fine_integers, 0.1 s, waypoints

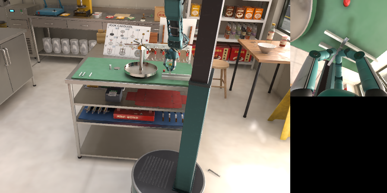R 140 -410 882, 0 0 -100, -96 -27 0, 4, tips 0 -15 152, 6 4 148, -6 4 149. Base. Camera -189 1199 1558, 27 -83 -49, -94 -33 4
14042,-41002,88241,-25002,19019,52,354,0,-1541,15206,642,371,14824,-639,369,14866,0,0,0

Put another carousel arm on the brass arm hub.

14037,-41046,88234,-25009,18933,23,0,0,44,14317,-625,-310,13967,638,-418,13996,-3,1,-2
